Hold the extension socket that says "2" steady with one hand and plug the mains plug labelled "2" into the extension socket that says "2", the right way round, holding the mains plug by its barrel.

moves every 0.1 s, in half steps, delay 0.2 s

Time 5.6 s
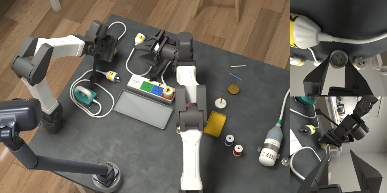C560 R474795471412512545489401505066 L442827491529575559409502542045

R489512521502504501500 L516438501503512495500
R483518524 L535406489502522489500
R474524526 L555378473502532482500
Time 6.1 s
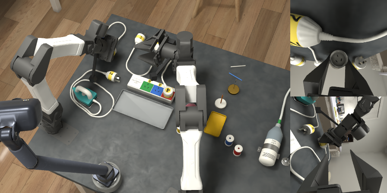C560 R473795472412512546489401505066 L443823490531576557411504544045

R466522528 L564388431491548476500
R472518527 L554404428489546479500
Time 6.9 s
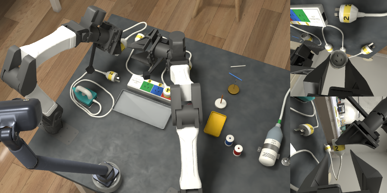C560 R467799476412512546489401505066 L455800479558571540428521567045

hold
R493510512
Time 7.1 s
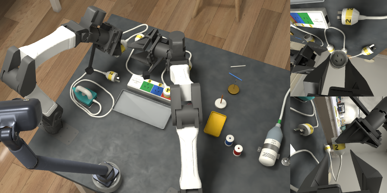C560 R467799476412512546489401505066 L455800477558572539429522567045

R491512511499502502500
R481518507491496504500
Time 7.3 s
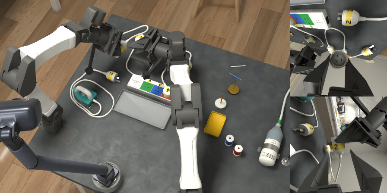C560 R467799476412512546489401505066 L455800477558572538429522567045

R470522507482490506500
R454526514479486508500
R441530520474484508500
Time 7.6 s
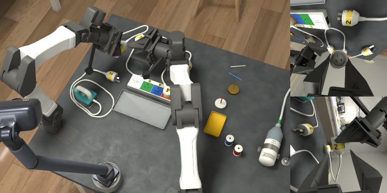C560 R467798476412512546490401505066 L455800477558572538429522567045

R435534526475488506500
R439538530477496502500
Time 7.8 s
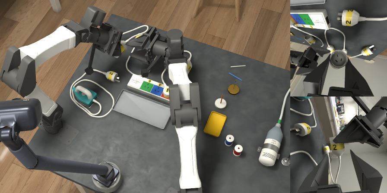C560 R464798479411511543491401506066 L455800477558572538429522567045

R449538525
R464538520
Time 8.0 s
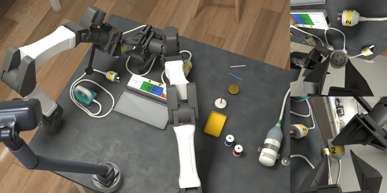C560 R459799481409511541492401508066 L455800477558572538429522567045

R479534515
R490532513
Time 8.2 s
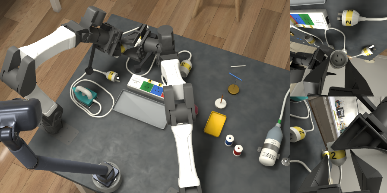C560 R456800482409511540492401510066 L455800477558572538429522567045

hold
hold
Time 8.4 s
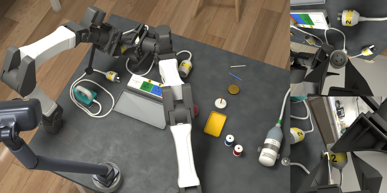C560 R455800482409512540492401511066 L455800477558572538429522567045

hold
R495526509488504500460
R496526507490504501460
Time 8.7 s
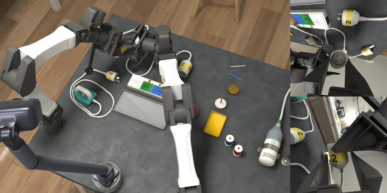C560 R455800482409512540492401511066 L455800477558572538429522567045

R496526507490504501460
R496528507491502499460
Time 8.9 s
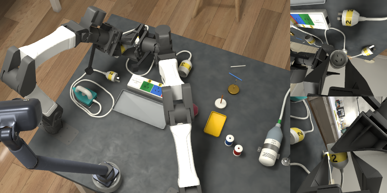C560 R455800482409512540492401512053 L455800477558572538429522567045

R496528507491502499490
R496528507491502499490
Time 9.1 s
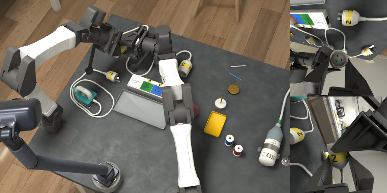C560 R455800482409512540492401512045 L455800477558572538429522567045

R496528507491502499490
hold
L513464498509508494514
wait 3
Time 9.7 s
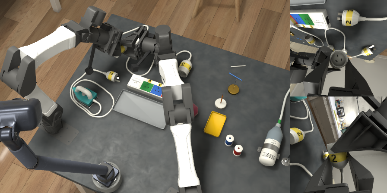C560 R455801482409512540492401512045 L455800477558571538429522567059

L498466492505504496500
L472460485499500497500
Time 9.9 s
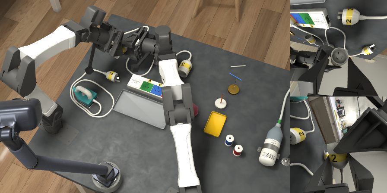C560 R455802482409513540492401513045 L455800477559571539430521568059

L452458471488490497500
L442462457470474495500
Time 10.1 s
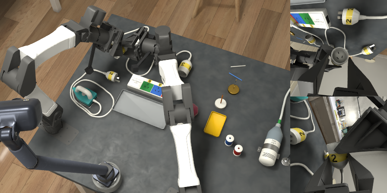C560 R455802482409513540492401513045 L455799477559571539429521568059

L438488448452458498500
L442530445436442505500
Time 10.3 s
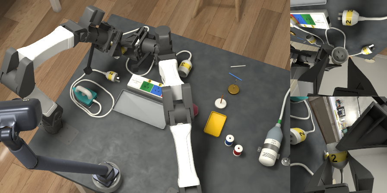C560 R455802482409513540492401513045 L452797476558572539428522566059

L446558443426434509500
L454562446425432510500
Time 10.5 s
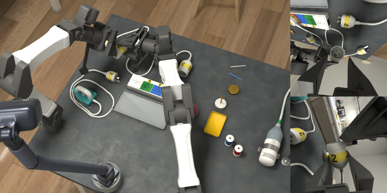C560 R455802482409513540492401513045 L447796474555575538423528557059

L459558451427428511500
L461550453430428511500
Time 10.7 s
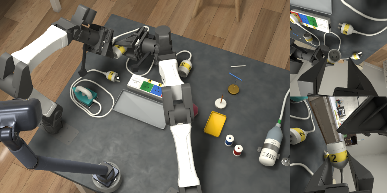C560 R455802482409513540492401513045 L444799471550580533416535542059

L463542454433424513500
L464536456435424514500
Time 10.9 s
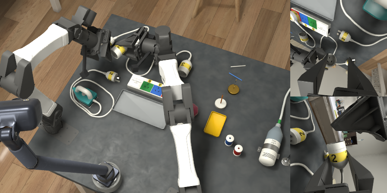C560 R455802482409513540492401513045 L442803468544586526411538524059

L466536460438422516500
L467534463440422517500
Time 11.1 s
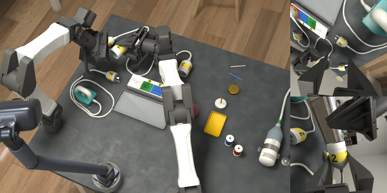C560 R455802482409513540492401513045 L440805466539590521408539505059

L476522471444420515500
L490504482445420509500
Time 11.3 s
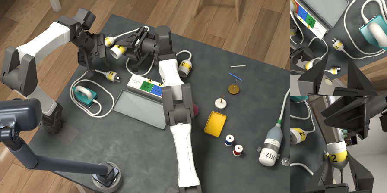C560 R455802482409513540492401513045 L438808463534593514408536485059

L503490492449418503500
L511478505452416498500
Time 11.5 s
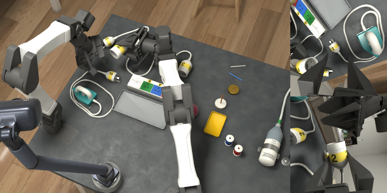C560 R455802482409513540492401513045 L437809462530595508411531466059

L523464516457416494500
L534456525459416491500
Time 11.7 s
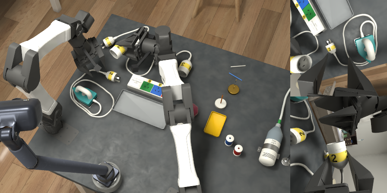C560 R455802482409513540492401513045 L436809461526596502418524448059

L540466530461418487500
L544490532462422486500
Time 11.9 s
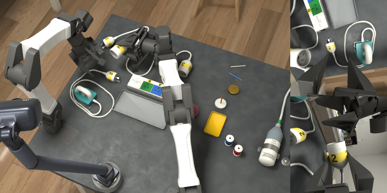C560 R455802482409513540492401513045 L437807462527596499429520433059

L539514529465434488500
L529532525473450490500
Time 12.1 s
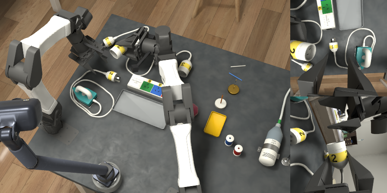C560 R455802482409513540492401513045 L440805464530595497442516420059

L521536520
hold
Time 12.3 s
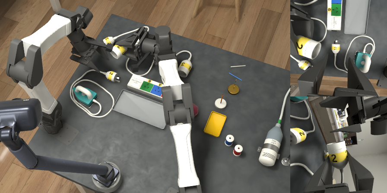C560 R455802482409513540492401513045 L442805465532594494454510412059

hold
L506512509
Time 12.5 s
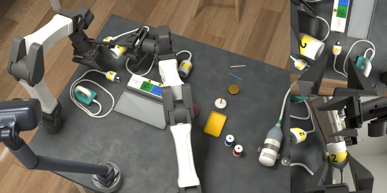C560 R455802482409513540492401513045 L443808466534594493460508408059

hold
hold
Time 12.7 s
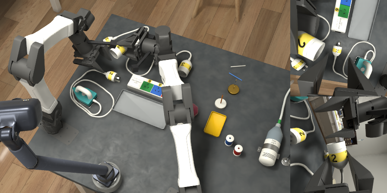C560 R455802482409513540492401513045 L444808467534594494462507408059

hold
L504524500504498500500
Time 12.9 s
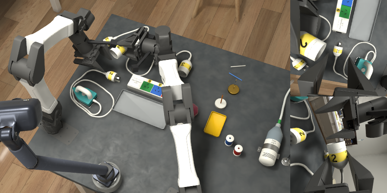C560 R455802482409513540492401513045 L444808467535594494463508407059

L507540497510502504500
L509572494512502507500
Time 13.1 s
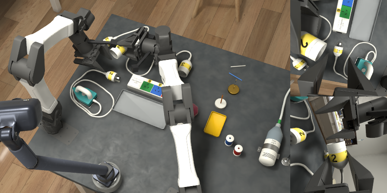C560 R455802482409513540492401513045 L444808467535594494463508407059

L511596497514502508500
L513602506
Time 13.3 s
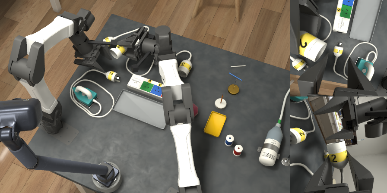C560 R455802482409513540492401513045 L444811466534594494462508408059

L514598516513498506500
L514582523
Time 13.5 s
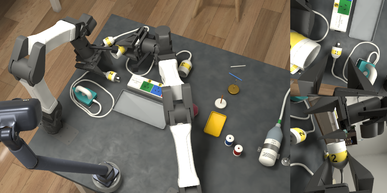C560 R455802482409513540492401513045 L445817464532594495461508409059

L514564523
L512542519
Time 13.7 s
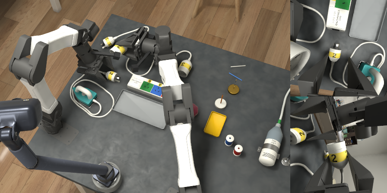C560 R455802482409513540492401513045 L445824464531595496460509409059

L508528514507498500500
hold
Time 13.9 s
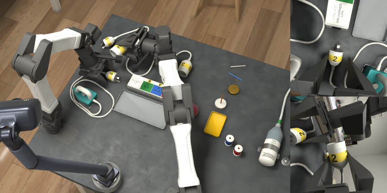C560 R455802482409513540492401513045 L446828465531595497460510409059

L502516504
hold
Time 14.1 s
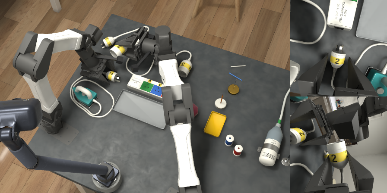C560 R455802482409513540492401513045 L447829466532595499461513409059

hold
L497504501497500501500
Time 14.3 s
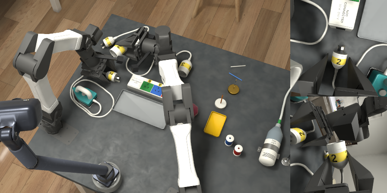C560 R455802482409513540492401513045 L447829467532595500461514409059

L497494505497502498500
L496492507496502495500
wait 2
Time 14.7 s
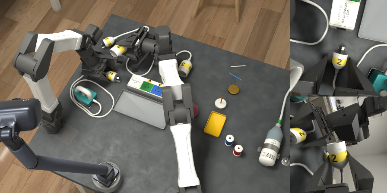C560 R455802482409513540492401513045 L447829467532595501461514409059

hold
hold
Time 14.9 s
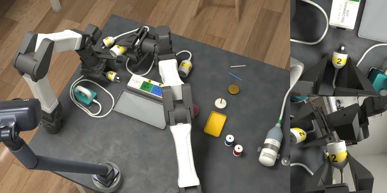C560 R455802482409513540492401513045 L446829468533594500461514409059

hold
L503496502498502499460
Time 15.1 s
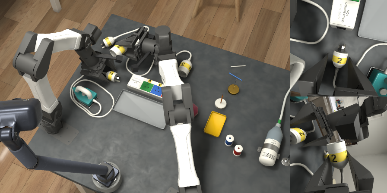C560 R455802482409513540492401513045 L446828467533594500461514409059

L503496502498502499460
L503496502498502499460
L502496504498502499463
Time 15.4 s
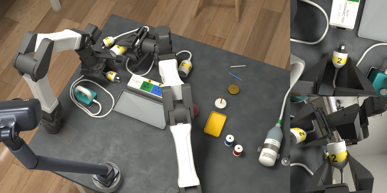C560 R455802482409513540492401513045 L446828467533594500461514409043

hold
hold
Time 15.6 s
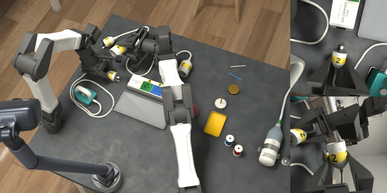C560 R455802482409513540492401513045 L446828467533594500461514409036

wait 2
L497480508500500500500
L488454516504498500500
L465434526502488504500
L432424538497476508500
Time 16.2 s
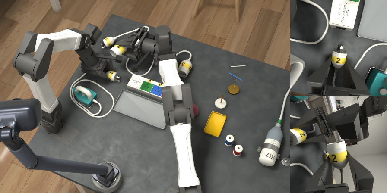C560 R455802482409513540492401513045 L446828467533594500461513409036

R489500507491508499500 L400422537491466511500
R474476505484514499500 L377430525482458515500
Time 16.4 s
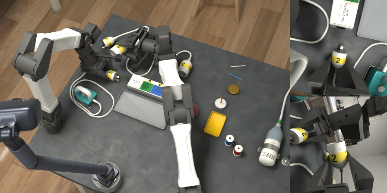C560 R455802482409513540492401513045 L445825469533595500463513408036

R452464501473526498500 L363440500472454515500
R428464498459538494500 L360444475466454514500
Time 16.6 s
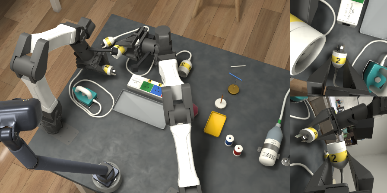C560 R455802483409513540492401514045 L438820474532595503472512405036

R415464492451550491500 L372442461463454510500
R413460493452558487500 L387440458463452507500
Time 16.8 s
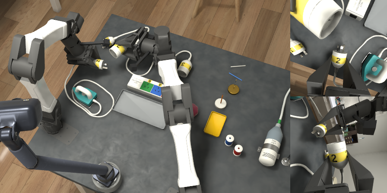C560 R453803483412517544492402520045 L428817476528596500485505401036

R425466489452564482500 L419444460467458503500
R444482484453570481500 L463454465475472503500
